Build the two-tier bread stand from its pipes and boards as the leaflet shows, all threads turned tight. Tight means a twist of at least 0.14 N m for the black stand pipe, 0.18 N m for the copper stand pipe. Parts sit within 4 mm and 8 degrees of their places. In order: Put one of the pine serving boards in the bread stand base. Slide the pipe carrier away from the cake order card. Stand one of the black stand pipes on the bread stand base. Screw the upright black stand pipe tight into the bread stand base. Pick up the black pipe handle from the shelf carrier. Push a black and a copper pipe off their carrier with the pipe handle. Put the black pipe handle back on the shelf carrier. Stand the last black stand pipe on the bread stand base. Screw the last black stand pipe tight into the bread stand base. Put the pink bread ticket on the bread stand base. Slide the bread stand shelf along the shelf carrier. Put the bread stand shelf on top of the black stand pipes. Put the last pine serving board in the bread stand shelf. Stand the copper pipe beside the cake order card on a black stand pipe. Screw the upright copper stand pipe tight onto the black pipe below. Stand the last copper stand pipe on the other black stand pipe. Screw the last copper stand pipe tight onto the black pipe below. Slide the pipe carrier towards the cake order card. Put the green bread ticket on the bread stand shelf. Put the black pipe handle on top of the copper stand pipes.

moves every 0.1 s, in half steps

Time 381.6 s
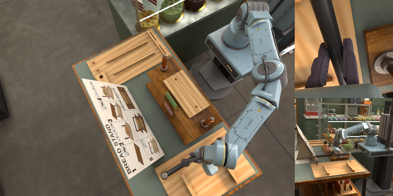C571 R541695247467594496452487587020e603641317

R562458463500496500500
R556448477502486499500
R536430501503476497500
R518412525504468494500
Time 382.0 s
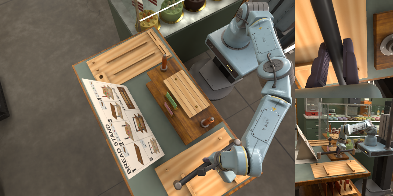C571 R551684243469595494443487581020e607636318

R508404538503462492500
R502400543503458492500
R500402544502460495500
R502404543503460497500
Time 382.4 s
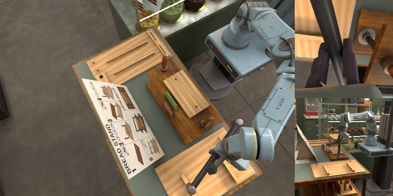C571 R552663251476596487421488560020e610618326

R503404545501458497500
R497410547500458496500
R491418552500458496500
R486434557499458498500
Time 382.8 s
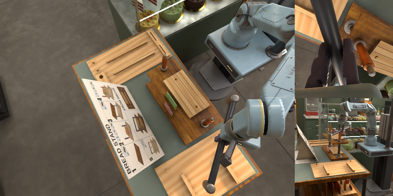C571 R552644262484597481405490530020e609603336

R481446561497460499500
R474456569497460499500
R468466574498458501500
R460478577496458502500
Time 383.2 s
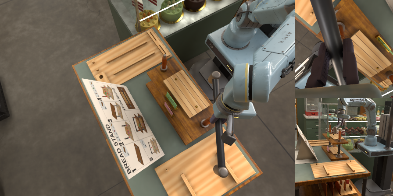C571 R546635276491596475400490499020e607591348

R457488581496460500500
R453496585494460501500
R450502588495458502500
R452504588495460502500
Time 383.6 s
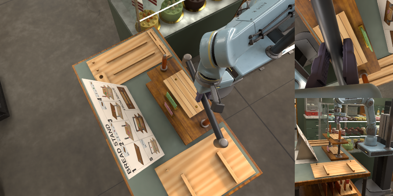C571 R536634295499595468406488468020e601584360

R456502577493466503500
R466500557495474502500
R480500538497484503500
R492500517
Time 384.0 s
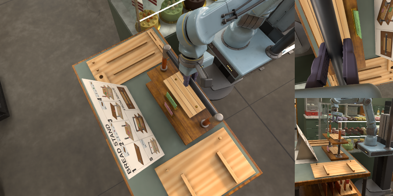C571 R528635307503593465415484450020e596581367

R498498505500498500500
hold
R500498500
hold
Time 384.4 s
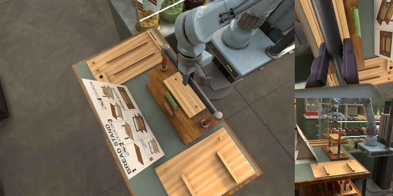C571 R528635308503593465416484449020e596581367

R503500501502500499500
R502504499503502497500
R502506499
R501506502
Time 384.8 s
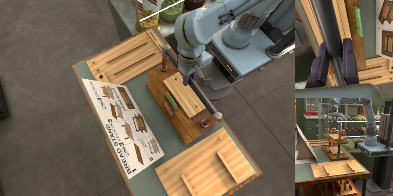C571 R528636308504594466415486450020e596581367

R501508502
R500508500
R500508500
R500508500
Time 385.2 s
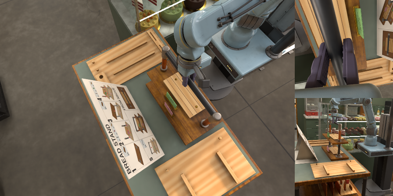C571 R528638308505594466415486449020e596582366

R500506500
R500506500
R501508502
R501508502
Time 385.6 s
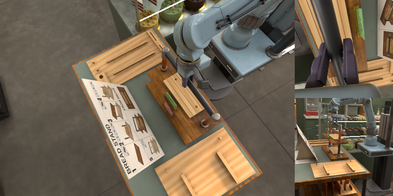C571 R528640308505594466415486449020e596582366

R500508500
R500506500
R500498500
hold
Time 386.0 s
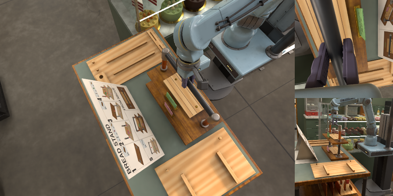C571 R528641308504594466415485449020e596582366

hold
hold
hold
hold
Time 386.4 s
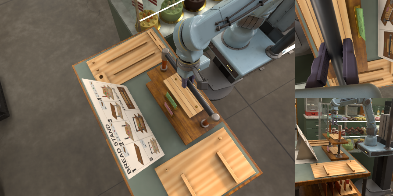C571 R528641308505594466415486449020e595582366

hold
R500498500500500500513
R500500500
hold
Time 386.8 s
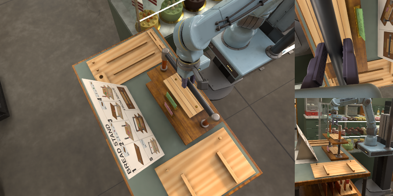C571 R528641308504594466415485449030e595582366

hold
hold
R500500500
R497496499
R495484502
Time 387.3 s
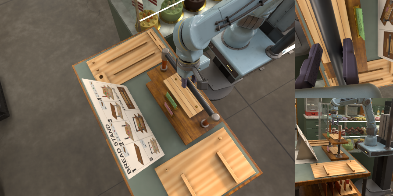C571 R528640308505594466415486449033e595582366

R495468509
R505454520499500498500
R517446532
R535444548
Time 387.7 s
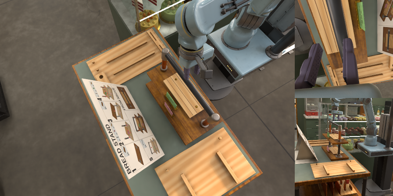C571 R529630313505594465415486449033e596579370

R555446559
R563450562
R557458553
R538474536503500501500
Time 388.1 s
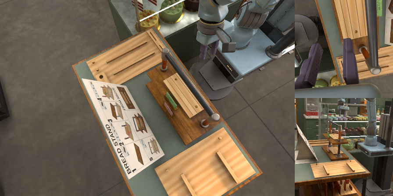C571 R542620326505594465415486449033e606571386

R517490514
hold
hold
hold
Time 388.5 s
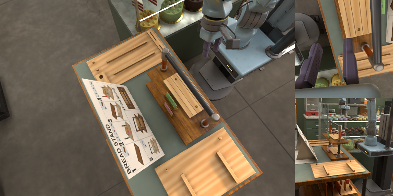C571 R543620326505594466415486449033e608570389

hold
hold
hold
hold
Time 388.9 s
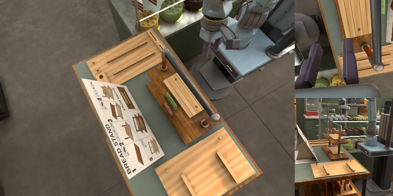C571 R543620326505594466415486449033e608570389

hold
hold
hold
hold
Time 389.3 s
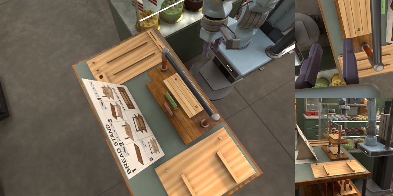C571 R543620326505594466415486449033e608570389

done
